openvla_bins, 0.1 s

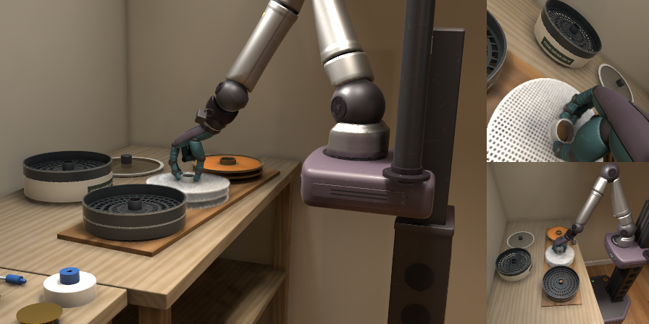R -140 33 1613, -2 97 24, -91 -12 41, 31, tips 16 21 124, 24 66 125, 6 67 126, -9 40 61, -21 39 55. Base. Camera 1344, 2 -97 -24

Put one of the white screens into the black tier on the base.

128 125 127 128 128 128 44 128 128 128 128 128 128 128 128 128 128 128 127 128 128 128 128 128 128
